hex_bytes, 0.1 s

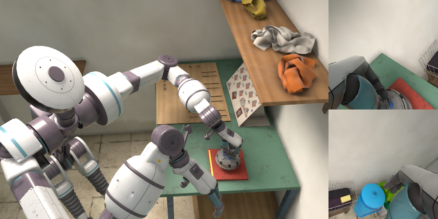R 84 893 507, 0 100 0, 75 0 -66, 119, tips 21 -14 152, 30 130 154, 6 130 155. L 283 1224 929, 0 100 0, -97 0 25, 0, tips 19 -46 153, 26 -70 155, 9 -55 88. Base. Camera 1351, -3 69 72, 100 4 0

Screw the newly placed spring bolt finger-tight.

800800800800800800000800800800800800800800800800800800800800800800FFF7F57E8802800800800800800800800800800
